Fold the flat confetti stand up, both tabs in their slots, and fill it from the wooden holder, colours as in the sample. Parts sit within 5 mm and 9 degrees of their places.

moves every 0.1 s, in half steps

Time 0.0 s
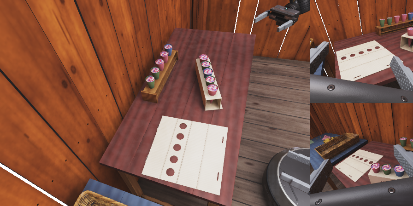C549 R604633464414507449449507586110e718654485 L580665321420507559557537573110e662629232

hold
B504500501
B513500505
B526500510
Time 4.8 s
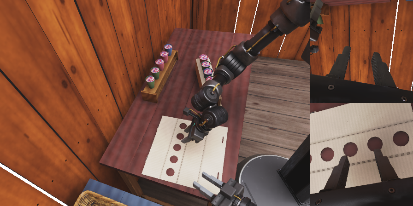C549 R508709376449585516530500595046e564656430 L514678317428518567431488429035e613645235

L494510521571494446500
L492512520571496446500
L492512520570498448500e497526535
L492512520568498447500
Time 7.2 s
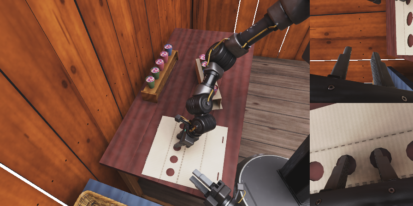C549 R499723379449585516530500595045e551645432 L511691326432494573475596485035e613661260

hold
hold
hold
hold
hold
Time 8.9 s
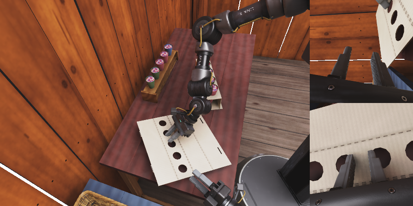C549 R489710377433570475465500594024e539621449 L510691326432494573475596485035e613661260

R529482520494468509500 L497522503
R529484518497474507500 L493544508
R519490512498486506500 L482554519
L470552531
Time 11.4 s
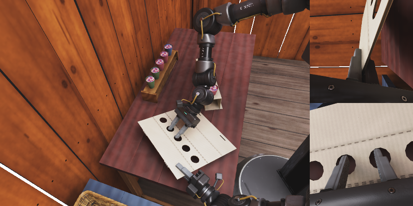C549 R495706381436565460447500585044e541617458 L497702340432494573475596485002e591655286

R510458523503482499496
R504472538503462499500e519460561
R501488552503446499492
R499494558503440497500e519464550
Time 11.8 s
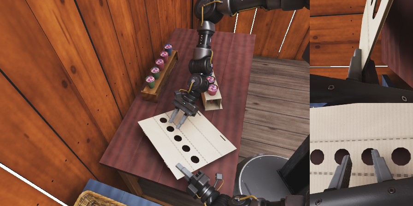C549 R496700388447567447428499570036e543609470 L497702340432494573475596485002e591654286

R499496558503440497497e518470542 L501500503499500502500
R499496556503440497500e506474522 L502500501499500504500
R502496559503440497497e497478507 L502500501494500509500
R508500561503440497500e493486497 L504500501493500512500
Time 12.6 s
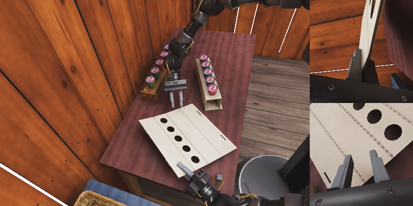C549 R504704418506567426400500492030e546605475 L498702341433491574463590477002e591655287

R563566548492462499497 L506498502490500515500
R536568523496462499500 L504500501490500515500
R514558503498468499500 L504502500490500513500
R503544497500482500500 L502500501494500510500
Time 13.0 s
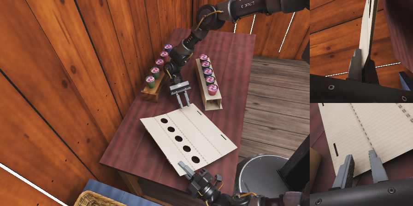C549 R513718425526564427406500466027e545620464 L499702342434489574454584472002e591655289

R503532499 L503500499495500507500
R502530501
R502524501
R501518498 L499496497501500503500
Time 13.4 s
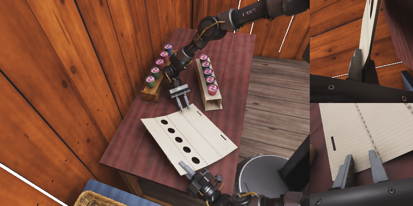C549 R513722425528563428407499463027e546627459 L499702342434489575452582470002e590655289

L496500499
L496500499
hold
hold
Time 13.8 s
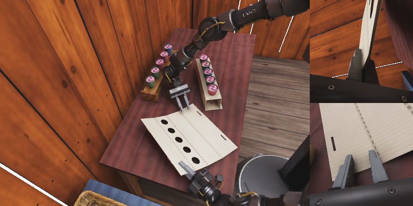C549 R513722425528563428407499463027e546627458 L499702342434489575452582470002e590655289

L510480506492500516500
L525462514484500530500
L539452522478500541500
L545448528471502547500
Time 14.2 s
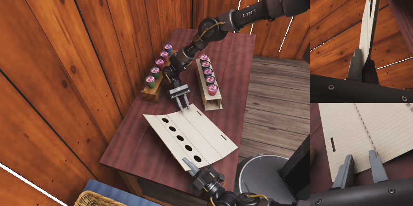C549 R513722424528563428407499463027e546627458 L504695344436484575438568461002e598659280

L545452533468504550500e519500447
L544460535468504548500e505492455
L544470535468504548500
L546474535468504550500
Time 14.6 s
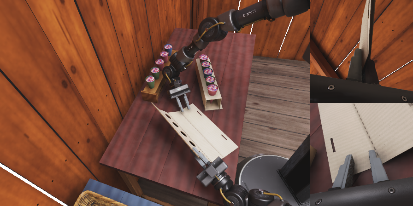C549 R513722424528563428407499463027e546627458 L514685350442479579420532449002e602659270

L546480535466504549500
L544486535466504547500
L542492534468504548500
L542494534468504548500
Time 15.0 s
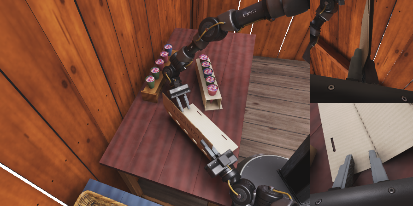C549 R513722425528563428407499463027e546627458 L525682356450478584416490447002e602657265

L541496531468502550500
L540500529468502550500
L538504528467502551500
L538506528467502551500
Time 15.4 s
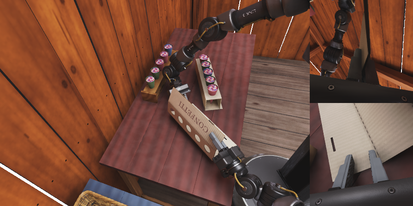C549 R513722425528563428407499463027e546627458 L534681363457481588426450454002e600655262

L535510525467502551500e475480492
L534514522469500550500e476480495
L534518524467500551500
L532522523467500551500
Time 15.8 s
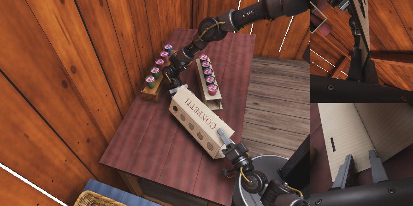C549 R513722425528563428407499463027e546627458 L543684368463488592451418469003e595652261

L529524520468500550500
L529526520469500552500
L523526518469500550500
L521526517468502550500
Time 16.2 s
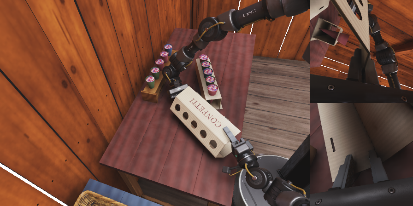C549 R513722425528563428407499463027e546627458 L549689372466496594484402490002e593650262

L519526516467502551500
L518528514469502552500
L516530513469502552500e483492517
L513530511469502550500e485494516
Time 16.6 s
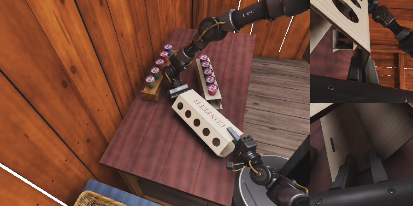C549 R513722425528563428407499463027e546627458 L554695374465505594520403512002e590649265

L509530510468502550500e496502509
L507530509469502550500
L505530509469502550500e504508510
L505528509469502552500e510510508
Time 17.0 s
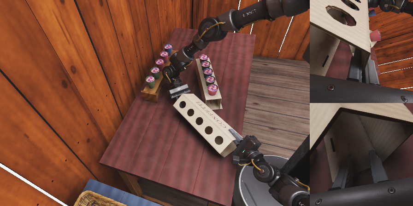C549 R513722424528563428407499463027e546627458 L556701376462513592552421533002e590650267

L504528506469502552500e514514508
L500526504469502550500e513514510
L497526503471502551500
L499524504470502553500e511514515
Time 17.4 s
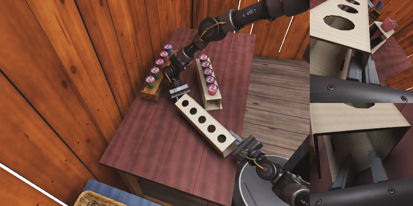C549 R513722425528563428407499463027e546627458 L557707376456519588575454547002e593653269

L497520503470502553500e516516513
L497518503471502551500
L497518503477502542500
L497518503483502532500
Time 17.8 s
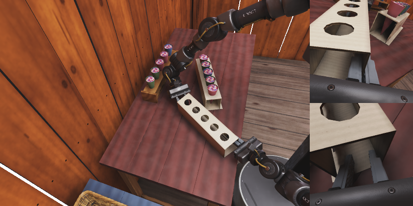C549 R513722424528563428407499463027e546627458 L557711376449522583584492553002e596655272

L497512503
L499506504500504506500
L497502503
hold
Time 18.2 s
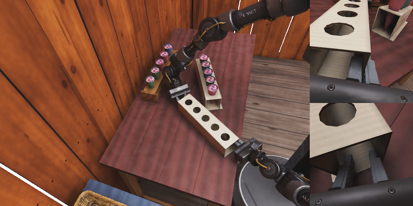C549 R513722424528563428407499463027e546627458 L557713376448522583585500553002e596656273

hold
L497504503
L497510503
L499512504
L499510504
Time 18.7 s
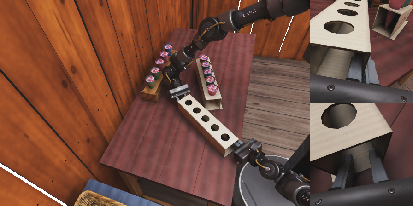C549 R513722425528563428407499463027e546627458 L557714376448522583585500553002e597657274

L499506504501502503500
L502506505
L504506506
L506508507
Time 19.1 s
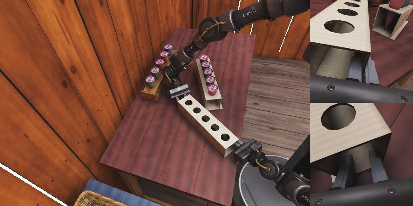C549 R513722424528563428407499463027e546627458 L557714376448521583585501553002e597657274

L507508509
L509508510
L509508510
L509508510
